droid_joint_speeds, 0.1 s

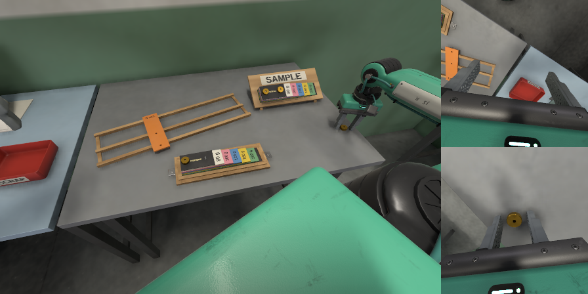R joints 103 115 -107 104 -97 87 -146, 286 -704 15, -1 0 -100, 69 72 -1, 40. L joints 117 40 -84 111 -62 104 -104, 462 151 319, 0 0 -100, 0 100 0, 110. Torso joints 546. Base. Camera 117 -45 512, 53 -36 -77, -56 -83 0

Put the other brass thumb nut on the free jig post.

[-0.01, 0.01, 0.02, 0.01, 0.01, 0.02, -0.09, 1.00, 0.00, 0.00, 0.00, 0.00, 0.00, 0.00, 0.00, 0.00, 0.000, 0.000, 0.000, 0.00]
